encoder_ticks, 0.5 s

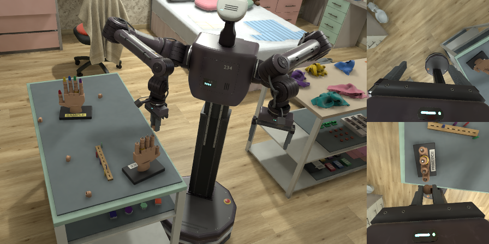R joints 133 53 -124 132 -76 19 21, 366 -211 1083, 1 -1 -100, -61 -80 0, 23. L joints 147 24 -140 80 -83 52 126, 526 245 1266, 0 0 -100, 0 -100 0, 110. Torso joints 801. Base. Camera 1496 127 1978, -79 -15 -59, -26 96 10
3560,2656,641,3550,1186,2263,2286,23,3718,2321,460,2964,1098,2637,3485,110,801,0,0,2048

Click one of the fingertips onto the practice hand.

3437,2632,620,3560,1252,2134,2318,0,3718,2323,461,2967,1099,2635,3488,110,801,0,0,2048
